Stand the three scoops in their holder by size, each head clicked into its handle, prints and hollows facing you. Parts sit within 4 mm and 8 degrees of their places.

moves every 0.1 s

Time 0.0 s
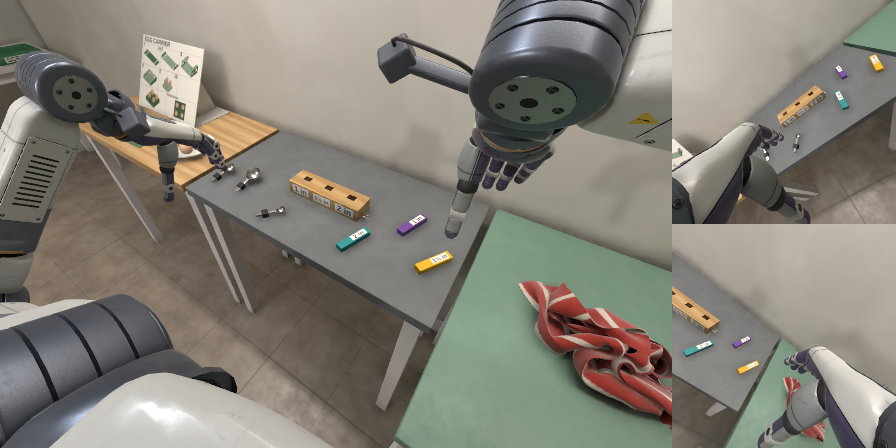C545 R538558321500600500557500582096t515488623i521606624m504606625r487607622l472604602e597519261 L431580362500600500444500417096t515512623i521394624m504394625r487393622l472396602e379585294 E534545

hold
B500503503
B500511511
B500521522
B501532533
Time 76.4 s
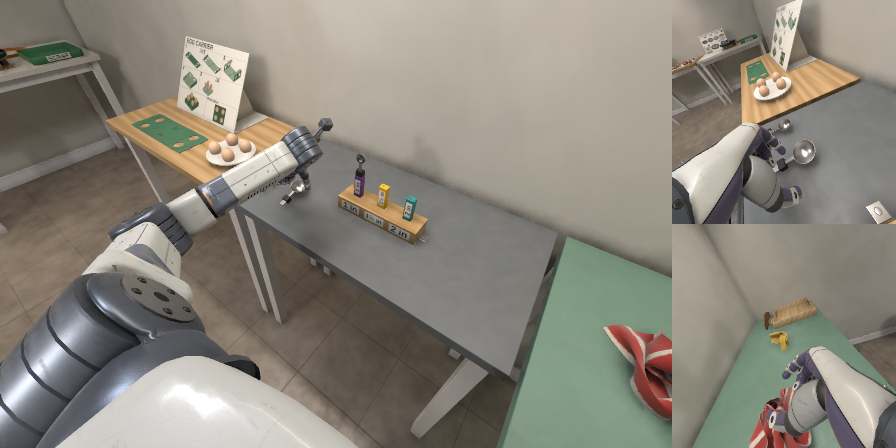C545 R634586263572553544553499415032t515514624i515579626m507544574r490540566l479540560e622523205 L469623418518595523579500438032t515486625i515420626m507456574r490460566l479461560e419590335 E540545

L481509508487500511500
L484509507488500509500
L487509506490499508500
L490509505492499507500
L493508504494500505500
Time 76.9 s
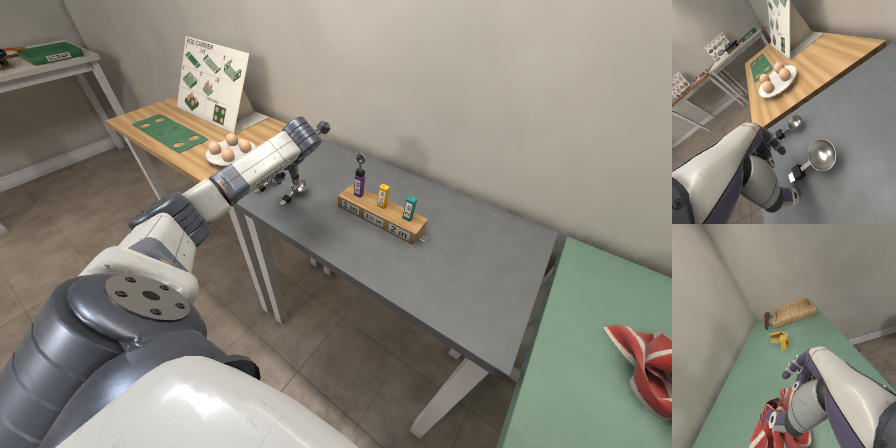C545 R634586263572553544553499415032t515514624i515579626m507544574r490540566l479540560e622523205 L460628421503600503579500439032t515486625i515420626m507456574r490460566l479461560e425588340 E540545

hold
hold
hold
L500509500t500495500i500505500
L500518500500500501500
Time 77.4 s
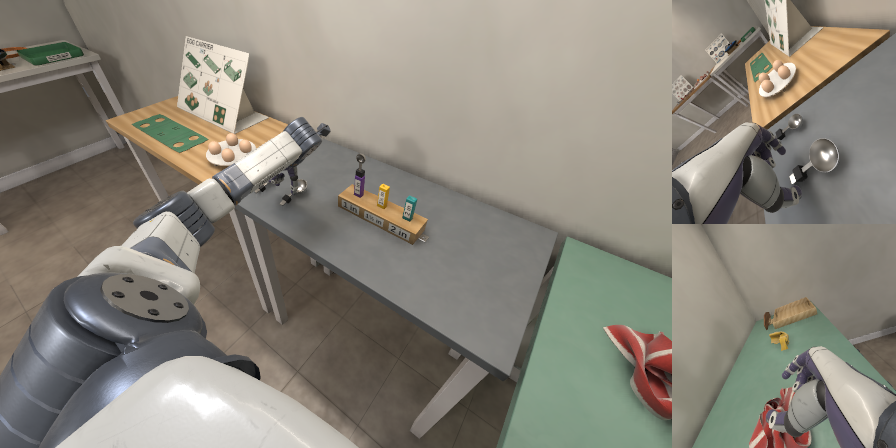C545 R634586263572553545553499415032t515514624i515579626m507544574r490540566l479540560e622523205 L459630421501600501579500438031t515485625i515421626m507456574r490460566l479461560e427589340 E540545

L500521500t500495500i500505500
L500518500t500496500i500506500
L500514500t500496500i500506500
L500510500t500496500i500506500
L500505500t500495500i500506500
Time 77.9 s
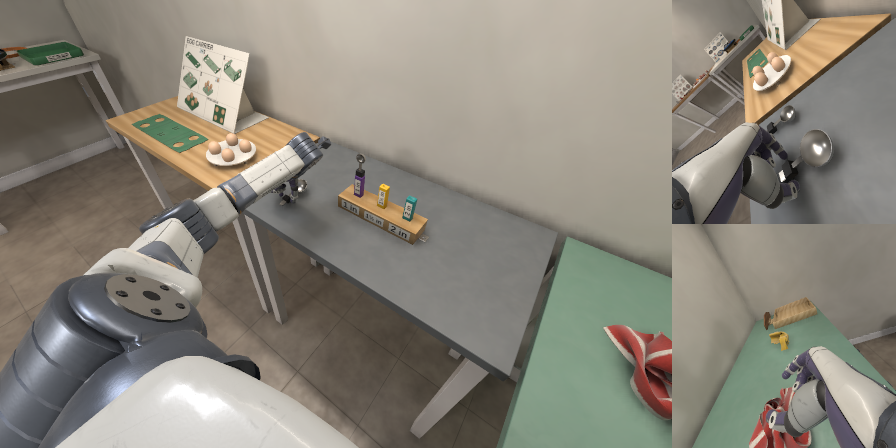C545 R634586263572553544553499415032t515514624i515579626m507544574r490540566l479540560e622523205 L459639421500600501579500438019t515478625i515430626m507456574r490460566l479461560e428592339 E540545

Lt500495500i500506500
Lt499495500i500506500
Lt499495500i500506500
Lt500495500i501507500
Lt500497500i500502500
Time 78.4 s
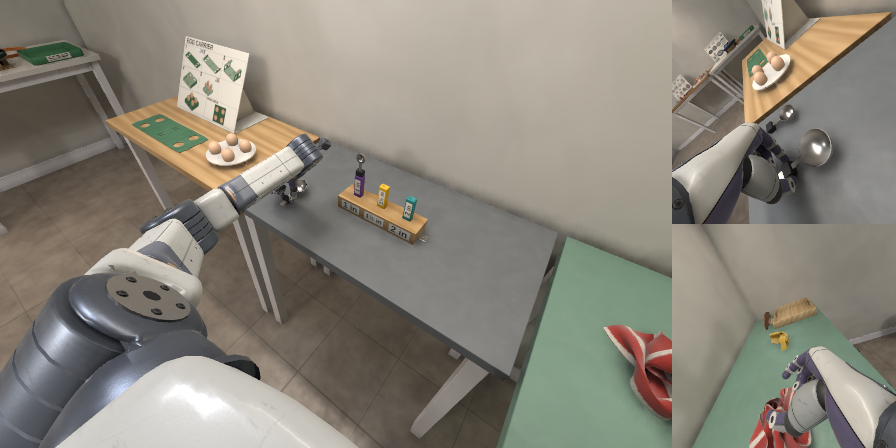C545 R634586263572553544553499415032t515514624i515579626m507544574r490540566l479540560e622523205 L459639421500600501579500438010t515472625i515438626m507456574r490460566l479461560e428592339 E540545

Lt501494498i501507497
Lt501488496i502513495m500500497r500500497l501499498
Lt502483495i503517494
Lm500500497r500500497l501500497
Lm500500497r500500497l500500498
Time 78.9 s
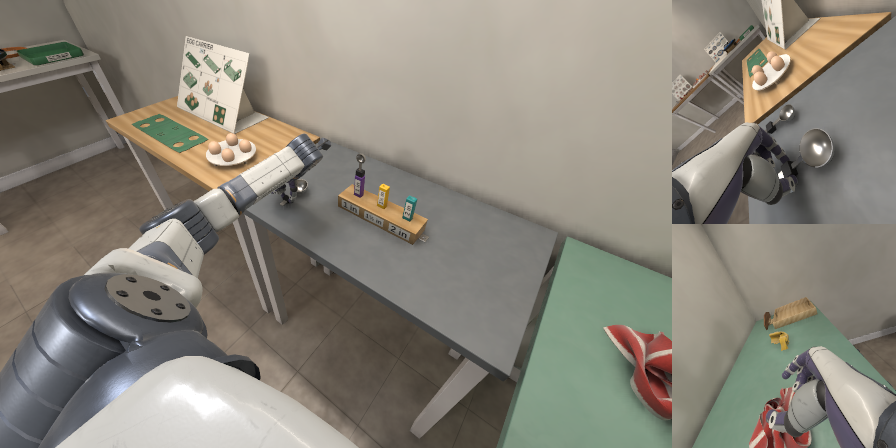C545 R634586263572553544553499415032t515514624i515579626m507544574r490540566l479540560e622523205 L459639421500600501579500438008t515471624i516439625m507456571r490460563l479460557e428592339 E540545

L501495499m500500497l500500498
L504487497501500499500t501484495m500500497r500500497l500500498
L510478492503499497500e492493500
L518473485505499494500m500500497r500499497l501499498
L527471479508499491500
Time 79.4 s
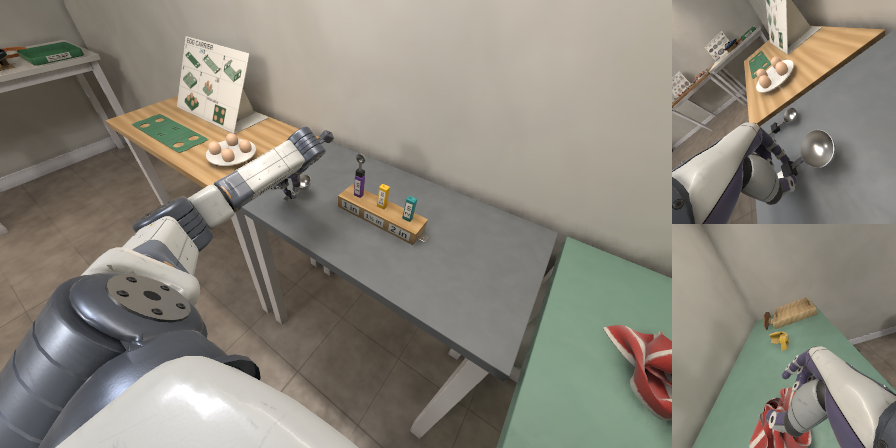C545 R634586263572553544553499415032t515514624i515579626m507544574r490540566l479540560e622523205 L464631418504600505579500439008t515471624i516439626m507456567r490460559l479460554e425590338 E540545

L534472474510498488500m500500497r500499498l500499498
L538474472511497487500
L540477472510497487500t502484495m500499498r500499498l500499498
L542480472510498487500
L544481473511498487500e511513497
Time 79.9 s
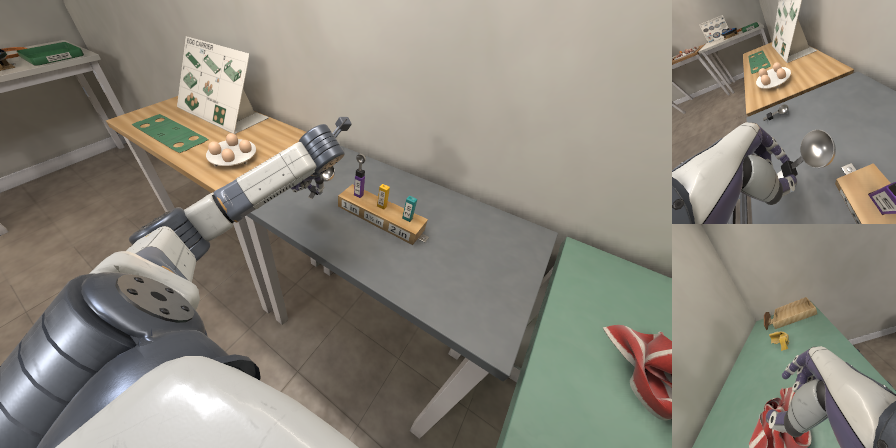C545 R634586263572553544553499415032t515514624i515579626m507544574r490540566l479540560e622523205 L484618405525594524581493441008t515471624i516439626m507455564r490459557l479459551e425595335 E540545

L545483473511498487500m500500499r499498499l500500499e515514498
L546484474511498487500e521516498
L547486475511498487500e526518497
L548488478511498487500e530517497
L549489481511498487500e533517496
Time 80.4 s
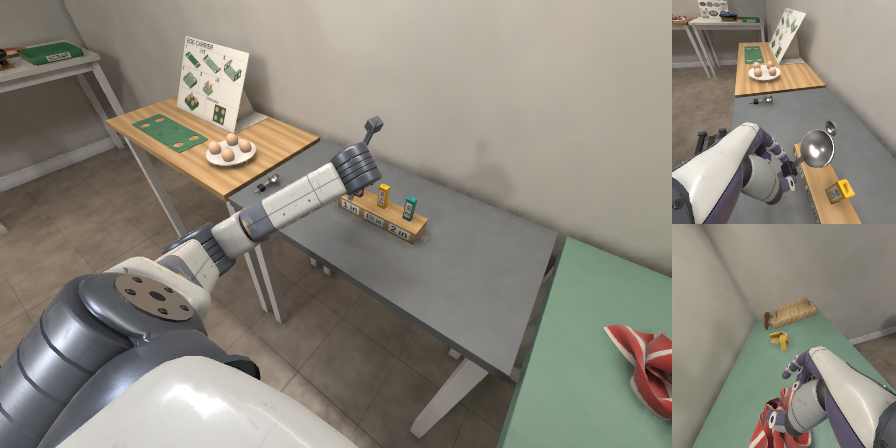C545 R634586263572553544553499415032t515514624i515579626m507544574r490540566l479540560e622523205 L509609392544579543581486443008t515471624i516439626m507455563r490457556l478459551e436603334 E540545

L550491483511497487500e536516495
L550494488511497487500e536514495
L548497494510498488500e534511495
L541500501509499490500
L534502506508499491500
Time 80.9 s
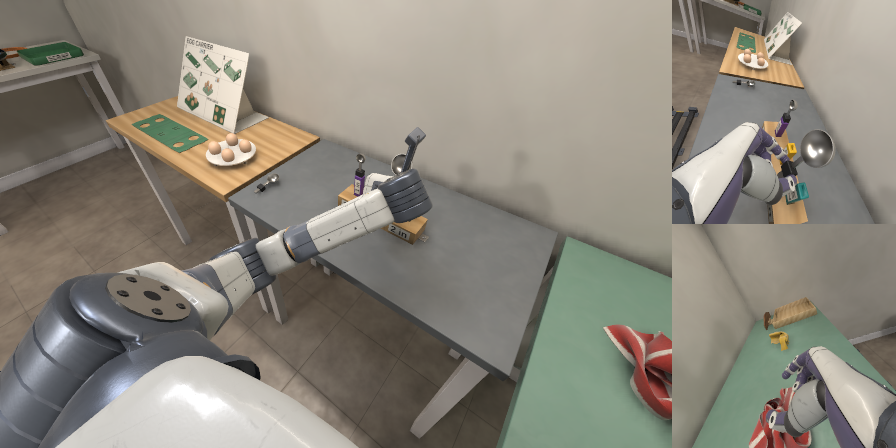C545 R634586263572553544553499415032t515514624i515579626m507544574r490540566l479540560e622523205 L534606388557558558579479443008t515471624i516439626m507455563r490457556l478459551e454609332 E540545

L526504510506499493500
L518504511505499494500
L511503509
L505502505502500498500
hold
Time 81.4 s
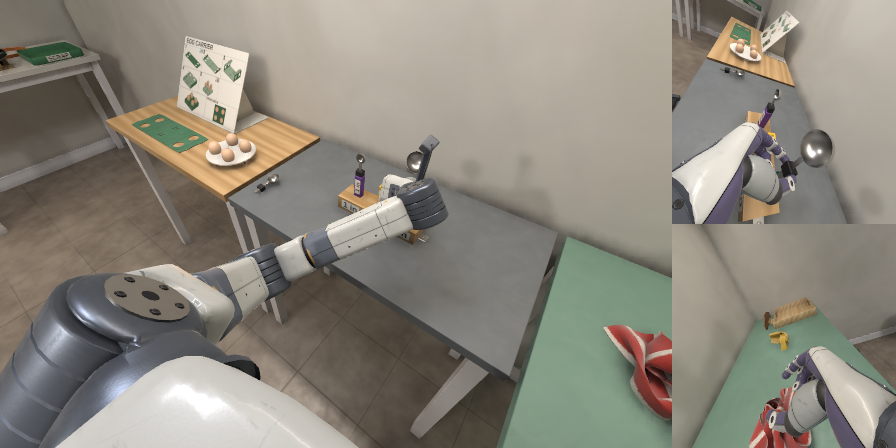C545 R634586263572553544553499415032t515514624i515579626m507544574r490540566l479540560e622523205 L543607392561549563578477442008t515471624i516439626m507455563r490457556l478459551e461611330 E540545

hold
hold
hold
L499502499501499499500
L499504499503498498500
L500505499502498499500
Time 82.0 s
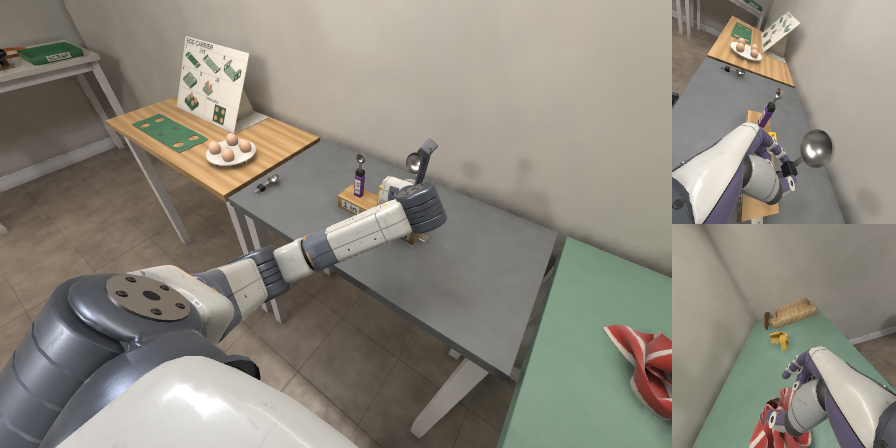C545 R634586263572553544553499415032t515514624i515579626m507544574r490540566l479540560e622523205 L543608392561547564578477443008t515471624i516439626m507455563r490457556l478459551e460612329 E540545

L500505500e499499500
L499503502501499500500e497498502
L498502503502500500500
L499501504505500500500
L499501503508500500500
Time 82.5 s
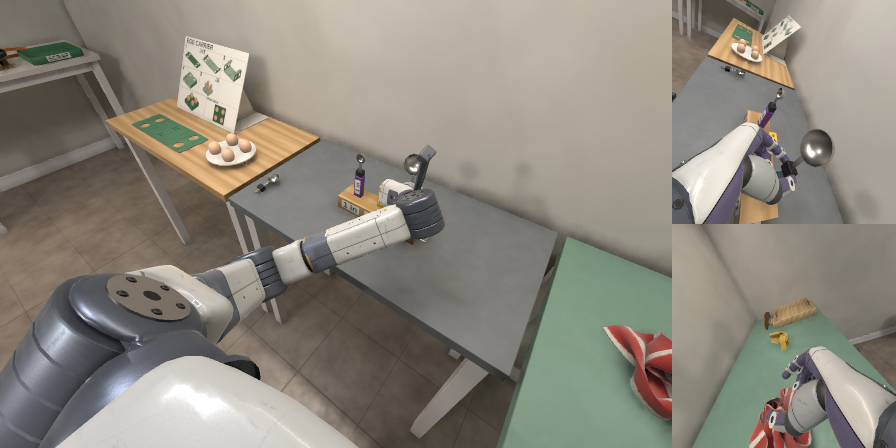C545 R634586263572553544553499415032t515514624i515579626m507544574r490540566l479540560e622523205 L542609393560544567579479443008t515471624i516439626m507455563r490457556l478459551e459611329 E540545

L499503500512500501500
L499505497516500501500
L500505496516500501500
L500506495514500501500e497510489
L501505495512500501500e499512487
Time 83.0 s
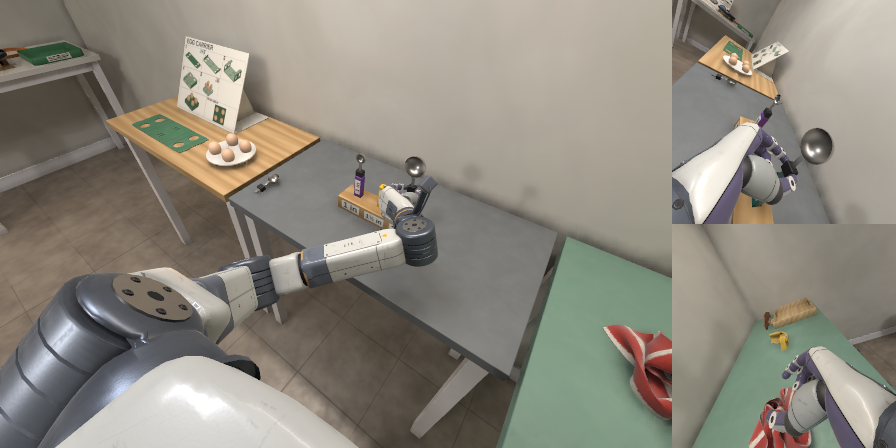C545 R634586263572553545553499415032t515514624i515579626m507544574r490540566l479540560e622523205 L542610392560527576579495439008t516471624i516439625m507455563r490457556l478459551e456614326 E540545

L501505494509500502500e500509490
L501504494506500503500
L501504496504500503500
L500504498
hold
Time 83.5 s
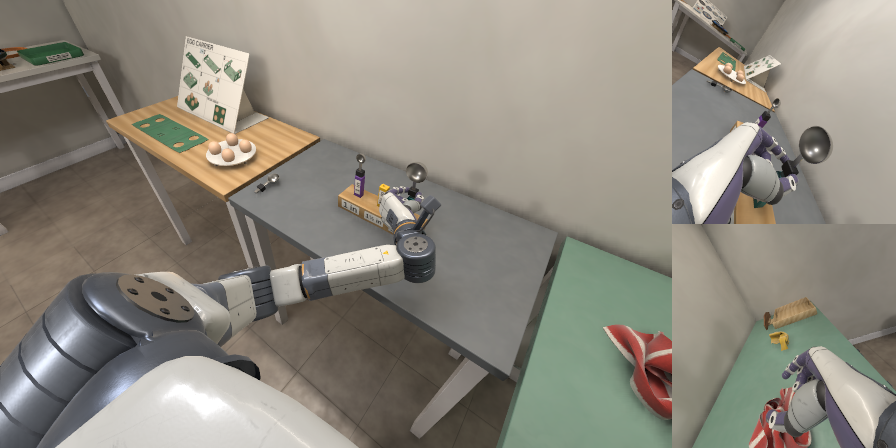C545 R634586263572553545553499415032t515514624i515579626m507544574r490540566l479540560e622523205 L543611390559520578579504439008t517471624i516439626m507455563r490457556l478459551e456617324 E540545

hold
hold
Lt500479493i504521491l500500501
L501505500500500501500t501473490i505527488
L501508500501500502500t501472489
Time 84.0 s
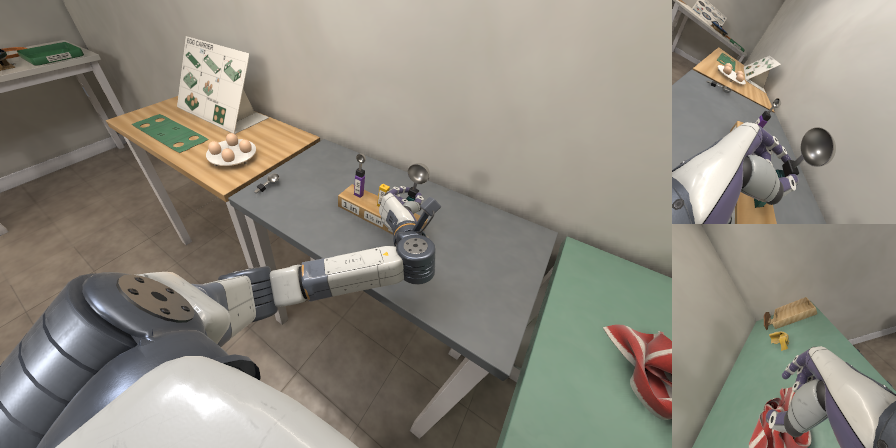C545 R634586263572553545553499415032t515514624i515579626m507544574r490540566l479540560e622523205 L543612390559520578579505439008t517471624i517440625m507455563r490457556l478458551e455617323 E540545

L500509500501500502500i503527487
L500509501502500504500
L500509501503500506500
L501510501503500507500
L501512501503500506500
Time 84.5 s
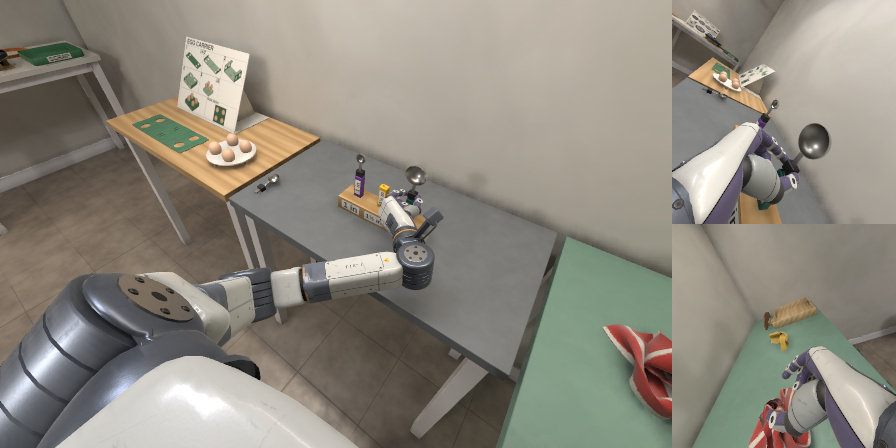C545 R634586263572553545553499415032t515514624i515579626m507544574r490540566l479540560e622523206 L543614390557519580578515440007t520470624i515440625m507455563r490457556l478458551e455617324 E540545

L500513501t496473490l501500500
L500514501500499503500
L501513501
L501513501499500502500
L500514501t493473490i505528487
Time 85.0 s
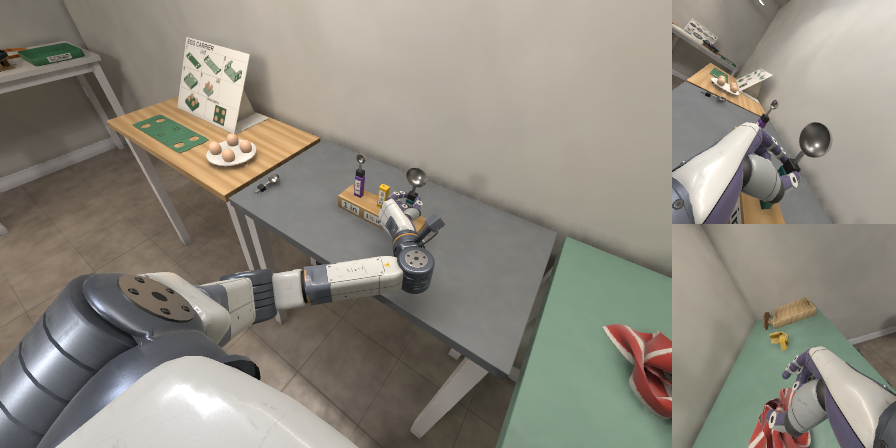C545 R634586263572553545553499415032t515514624i515579626m507544574r490540566l479540560e622523206 L543615391557518580578519441006t522469624i515439625m507455563r490457556l478458551e456617324 E540545

L500515502t497473489
hold
L500501502499500501500
L500499502
hold
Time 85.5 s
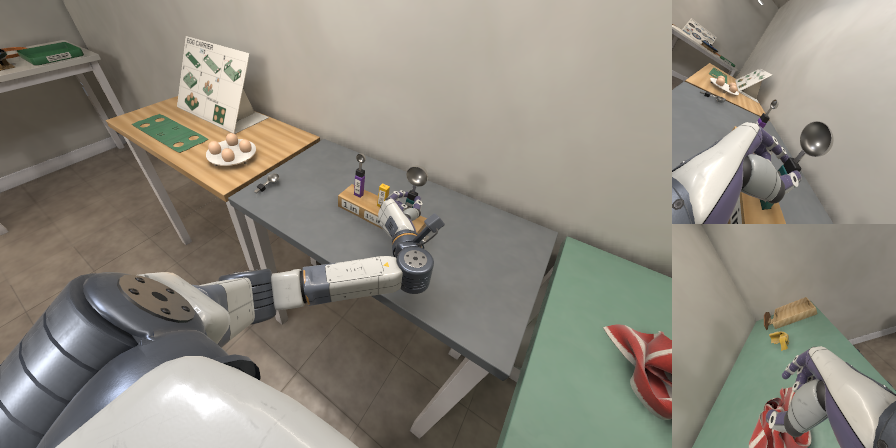C545 R634586263572553545553499415032t515514624i515579626m507544574r490540566l479540560e622523205 L543615390557519580578520440006t523469624i517439625m507455563r490457556l478458551e455617323 E540545

hold
hold
hold
L500500501495500497500
L500499501491499493500
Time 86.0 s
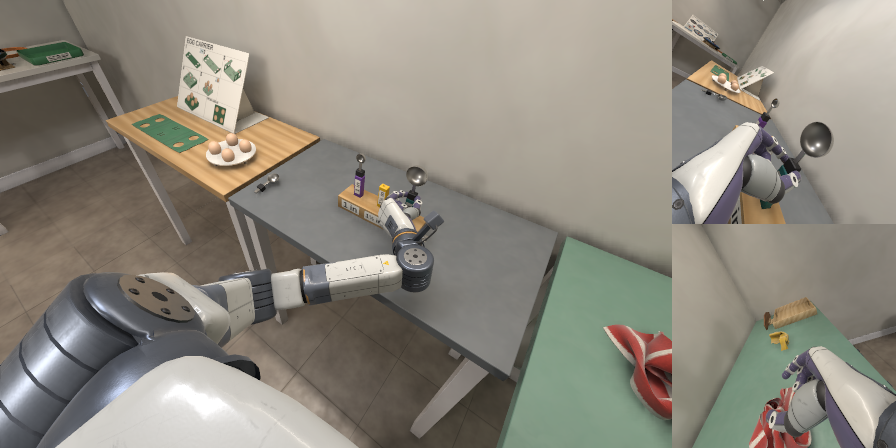C545 R634586263572553545553499415032t515514624i515579626m507544574r490540566l479540560e622523205 L542615390557521579579514440007t522469624i517439625m507455563r490457556l478458551e455617323 E540545

L500498500490499490500
L500498500491500491500t499473489i504528487
L500497500495500494500
L500496501
L500497500
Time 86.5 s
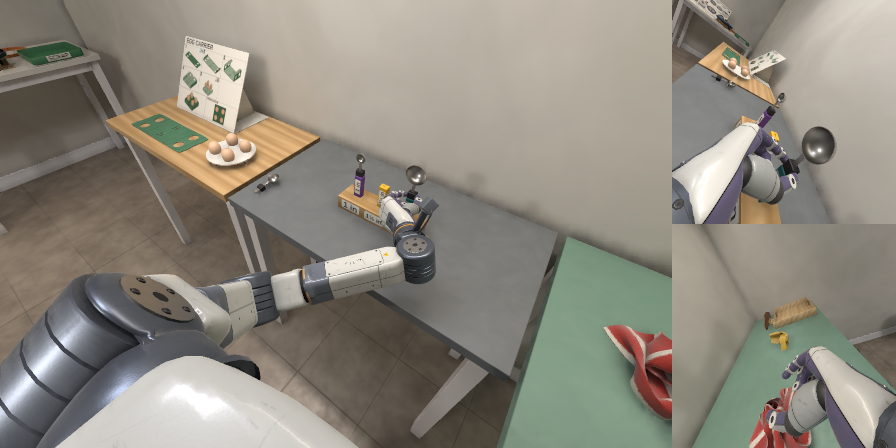C545 R634586263572553544553499415032t515514624i515579626m507544574r490540566l479540560e622523205 L542614390559522578580500440007t519470624i516439625m507455563r490457556l478458551e456618321 E540545

hold
Lt503472489
hold
L500499500499500500500
hold
Lt504472489i505527488
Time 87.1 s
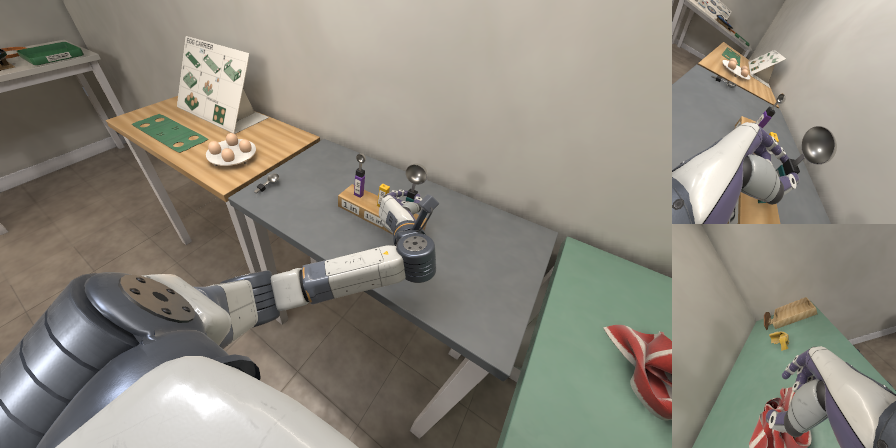C545 R634586263572553544553499415032t515514624i515579626m507544574r490540566l479540560e622523205 L542614390559523578580500440007t519470624i516439625m507455563r490457556l478458551e456618321 E540545

L501500499
L501501499
L500503500
L500504500t505472489
hold
hold
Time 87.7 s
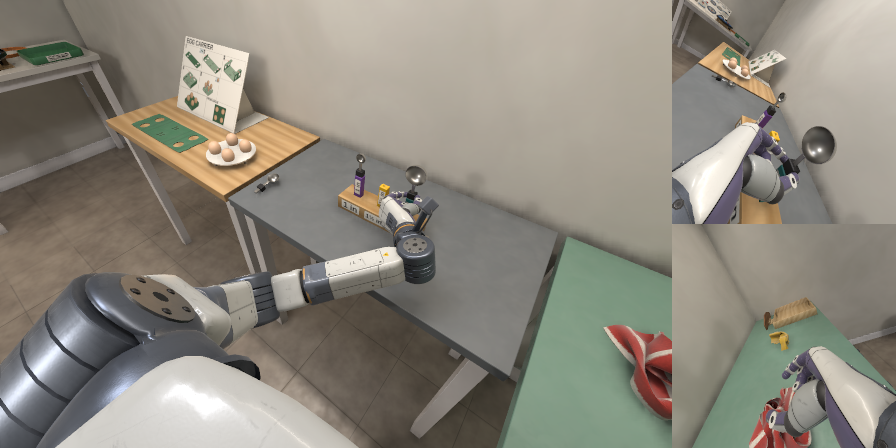C545 R634586263572553544553499415032t515514624i515579626m507544574r490540566l479540560e622523205 L542615390559523578580500440007t519470624i515439625m507455563r490457556l478458551e456619321 E540545

hold
L500501499t502485495i502514495
L500500498t499500500i500501500
L499500498t500502500i500498500
L498499497t501504500i500496500
L494497493t500509500i500489500m500500502r500501502l500501501e492499501
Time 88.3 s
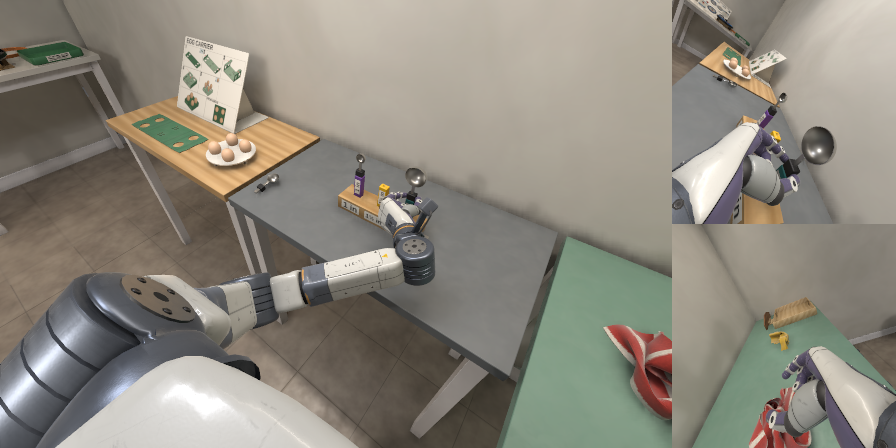C545 R634586263572553544553499415032t515514624i515579626m507544574r490540566l479540560e622523205 L542614389559523578580500440013t519473624i515435626m507455563r490457556l478458551e456619321 E540545

L489495489t498516500i500482500m500503504r500500504l500501504
L480494489498500502500t497512500i500487500m499501509r500501505l500501503
L471494492494501505500t497506500m499501507r501503505l501501505
L461495501490501508500m500499506r500503504l500500503e465490506
L454497510487500511500m500499503r500502503l500500503e461484510
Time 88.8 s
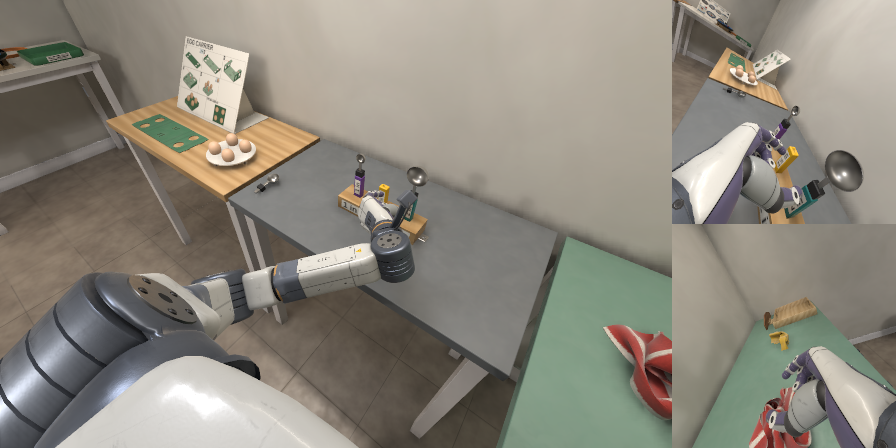C545 R634586263572553545553499415032t515514624i515579626m507544574r490540566l479540560e622523205 L527612386557535574579500439032t516486624i515421626m506457572r490460563l478460557e444617322 E540545

L451500516485500512500r500500502l500500502e461480512
L451502519484501512500m500500501r500500502e461477511
L453502522485501512500m500500501e465475511
L453503524485501513500r500499502e468473510
L454504525484500513500l501501501e471472510
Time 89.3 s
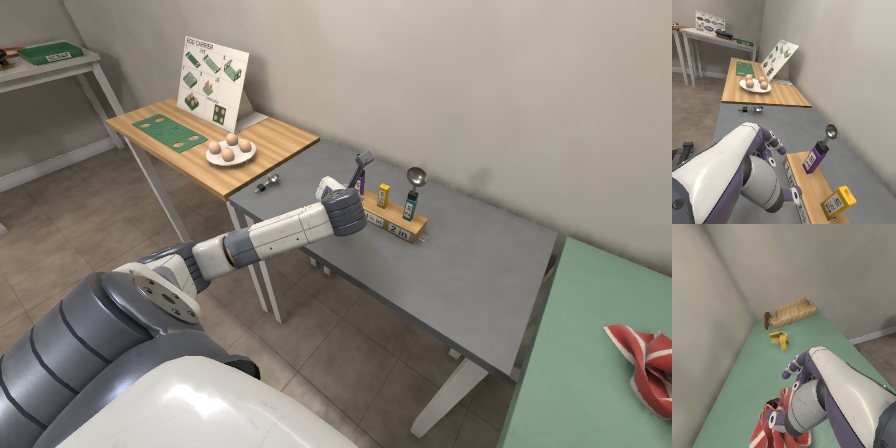C545 R634586263572553545553499415032t515514624i515579626m507544574r490540566l479540560e622523205 L502615396547566559578501438032t516486624i515421626m506456574r490460566l478460559e425605327 E540545

L454504526484500513500
L455505526484501513500
L455505527484501513500
L455506528485500512500
L456506528485500512500e492478509
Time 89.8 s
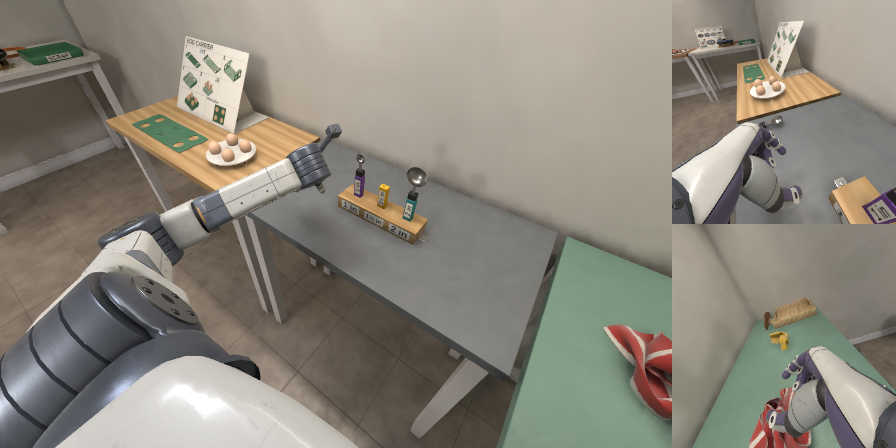C545 R634586263572553545553499415032t515514624i515579626m507544574r490540566l479540560e622523205 L480618408531586539577501437032t516486624i515421626m506456574r490459567l479461560e414592331 E540545

L457507528485501513500e497480510
L457507529484501513500e502484511
L457509529484500513500t499500500
L457509529485500513500
L459509528486501512500
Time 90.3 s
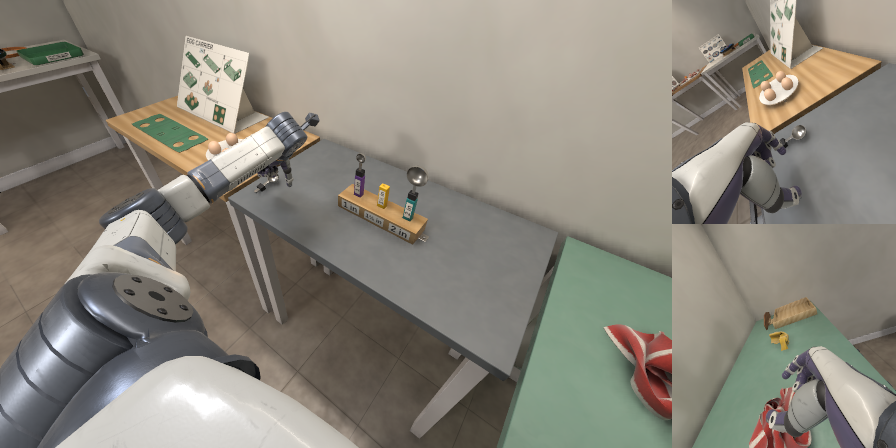C545 R634586263572553544553499415032t515514624i515579626m507544574r490540566l479540560e622523205 L454623424508599510576500436032t515486624i515421626m506456574r490459567l479461560e416584337 E540545

L461510527486501511500
L466510524488500511500
L472510522490500510500
L479510517492501508500
L484510512494501506500
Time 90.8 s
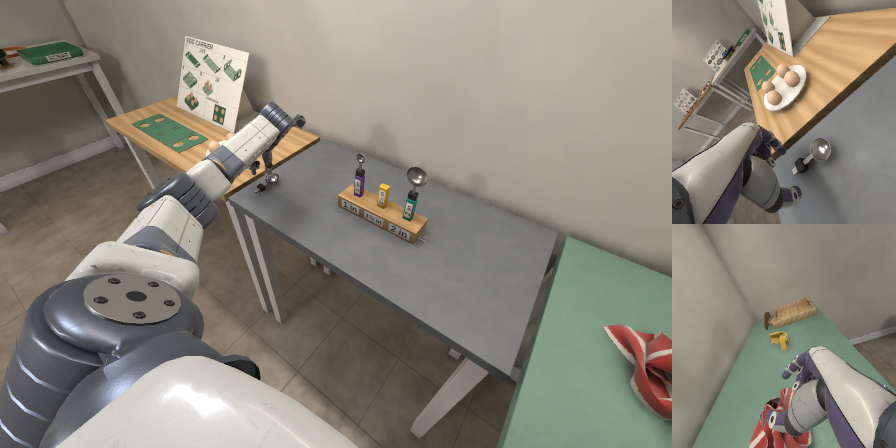C545 R634586263572553544553499415032t515514624i515579626m507544574r490540566l479540560e622523205 L439628433494599491576499435032t515486624i515421626m506456574r490459567l479461560e429582344 E540545

L491506506
hold
hold
hold
L501509501t500495500i500505500
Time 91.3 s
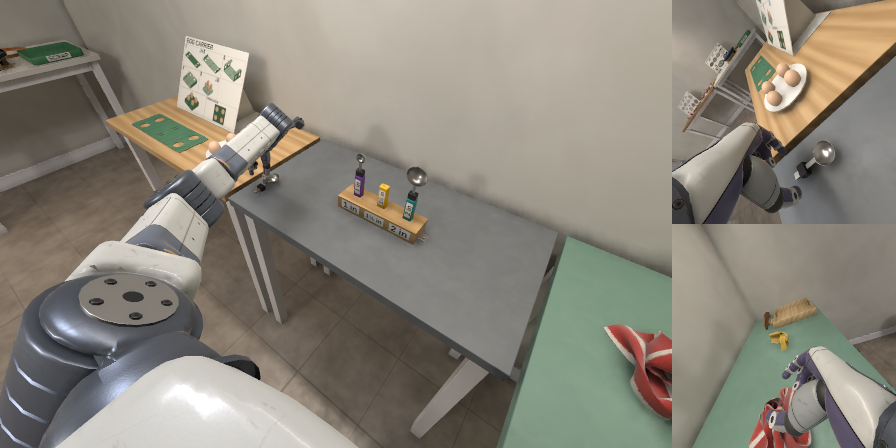C545 R634586263572553544553499415032t515514624i515579626m507544574r490540566l479540560e622523205 L437629435491599489576499435032t515486624i515421626m506456574r490459567l479461560e431581345 E540545

L501518501
L501521501t500495500i500506500
L500517501501500500500t500496500i500506500
L500513500t500496500i500506500
L500510500t500496500i500506500
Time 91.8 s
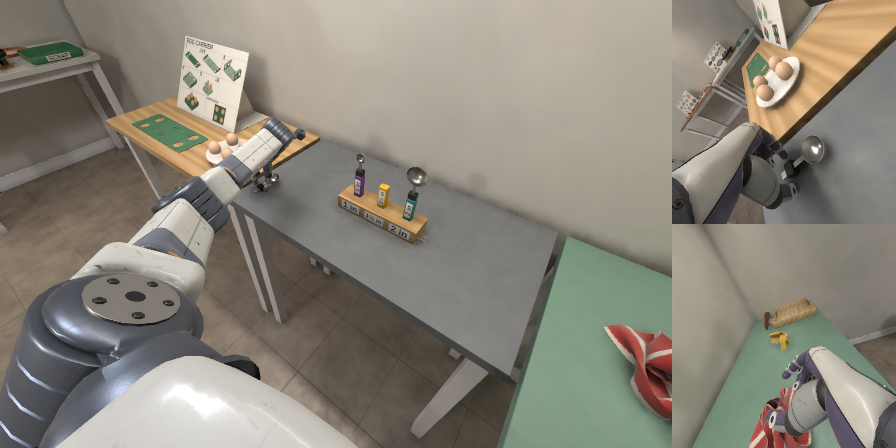C545 R634586263572553544553499415032t515514624i515579626m507544574r490540566l479540560e622523205 L437638435491599489576500435020t515479625i515430626m506456574r490459567l479461560e434584345 E540545

Lt500496500i500506500
L501502500t500495500i500506500
Lt500495500i500506500
Lt500495500i500507500
Lt500495500i500507500
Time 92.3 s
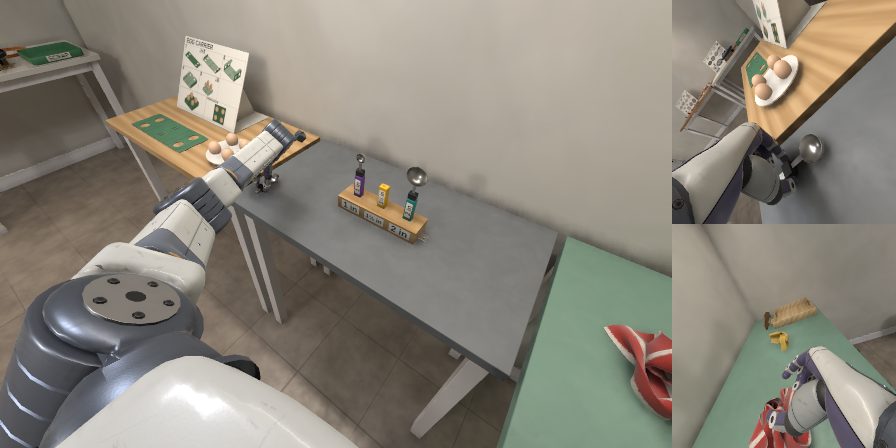C545 R634586263572553544553499415032t515514624i515579626m507544574r490540566l479540560e622523205 L437639435491599489576500435010t515473625i515438626m506456574r490459567l479461560e434585345 E540545

Lt500499499i500503499
Lt500493498i501508497m500500499r500500499l500500499
Lt501487496i502513495m500500497r500500497l500500498
Lt502482495i503516494l501500497
Lm500500497r500500497
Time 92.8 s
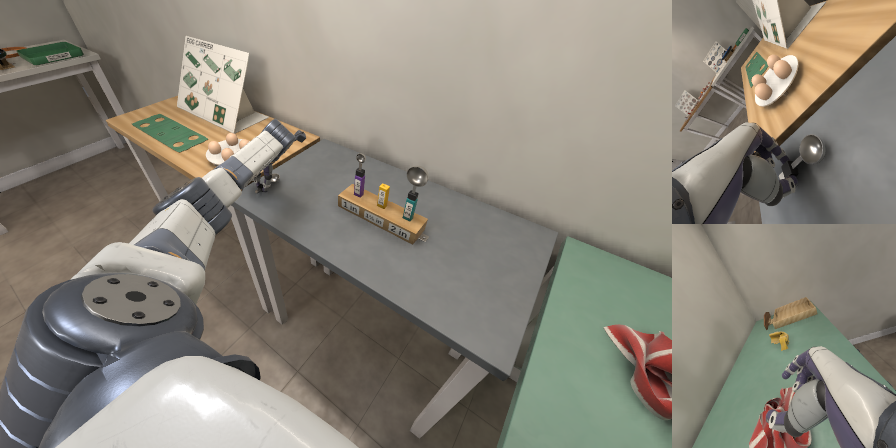C545 R634586263572553544553499415032t515514624i515579626m507544574r490540566l479540560e622523205 L437639435491599489576500435008t515472624i516440625m506456572r490460564l479461557e434585345 E540545

Lm500500497r500500497l501499497
L501495499m500500497r500500497
L504487497m500500497r500500497l500500498
L509479493502499497500m500500497r500500497l500500498
L517473487505498494500e477496493
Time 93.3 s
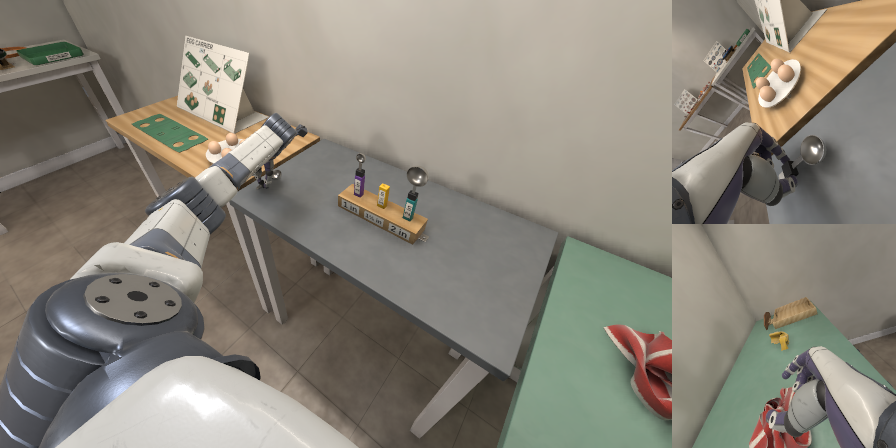C545 R634586263572553544553499415032t515514624i515579626m507544574r490540566l479540560e622523205 L440633433493599491576499435008t515472624i516440625m506456567r490460560l479460554e431584344 E540545

L525469481508498491500m500500497r500499497l500499498e472496491
L532469477509498489500
L536471475510497487500m500500497
L539473474511497487500m500499498r499499499l500499499
L541476473511497487500
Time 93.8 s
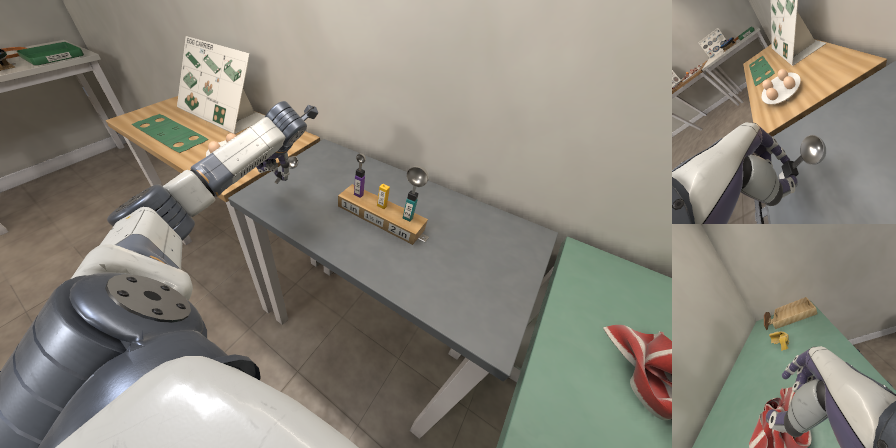C545 R634586263572553545553499415032t515514624i515579626m507544574r490540566l479540560e622523205 L459618422513599510578496438009t515472624i516440625m506455563r490458557l478459552e419584339 E540545

L542478474510497487500
L542479475510497486500r500499499e499507496
L544481475511497486500e503509497
L545483475511497487500e508512498
L546484477510497487500
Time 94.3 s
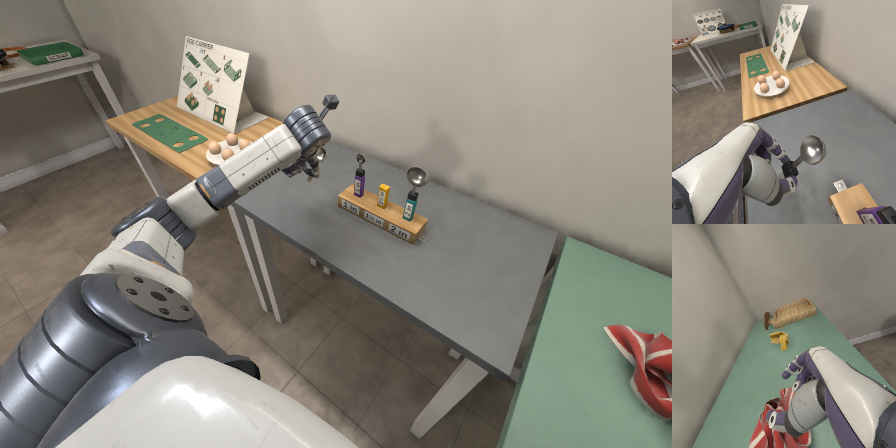C545 R634586263572553544553499415032t515514624i515579626m507544574r490540566l479540560e622523205 L482608409534589530580490441009t515472624i516440625m506455563r490458556l478459551e419589336 E540545

L546486478510497487500
L548489480511497487500
L549492482511497487500
L550494486511497487500e531518500
L549498490510498488500
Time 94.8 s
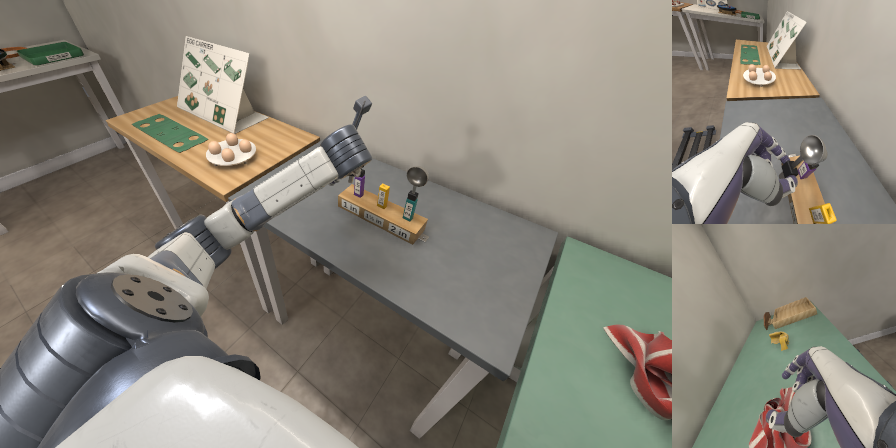C545 R634586263572553544553499415032t515514624i515579626m507544574r490540566l479540560e622523205 L508602401550572548580482443009t515472624i516440625m506455563r490458556l478459551e433599336 E540545

L547502496510498489500
L540507502508498490500
L531510507507498492500
L523511510506498493500
L516511510505499494500
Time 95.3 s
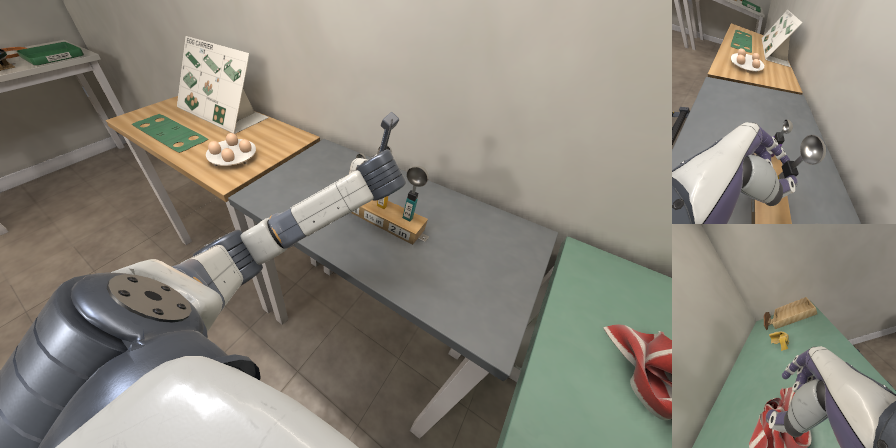C545 R634586263572553544553499415032t515514624i515579626m507544574r490540566l479540560e622523205 L524605403558557558579478443009t515472624i516440625m506455563r490458556l478459551e446606334 E540545

L509508508503500496500e503502498
L503504504502500498500e500499500
L500501501
hold
hold
hold
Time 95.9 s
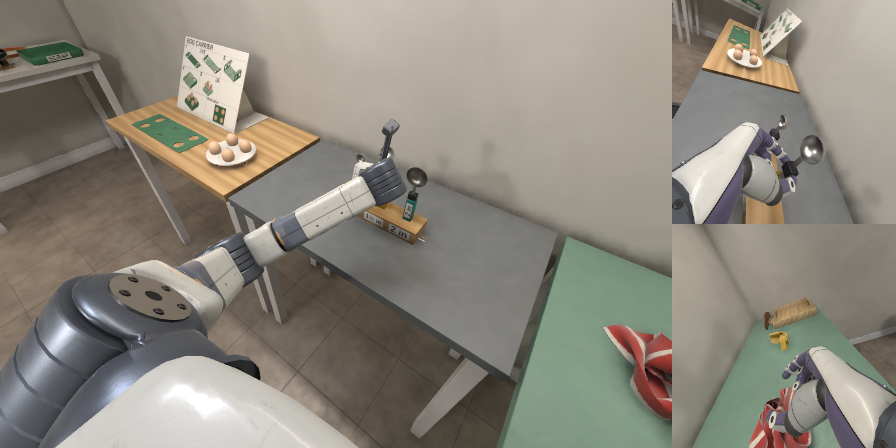C545 R634586263572553544553499415032t515514624i515579626m507544574r490540566l479540560e622523205 L527608405560553560578477443009t515472624i516440625m506455563r490458556l478459551e447607333 E540545

L500502500
L500504499501499500500
L500505499
L500505500
L499503502501500500500
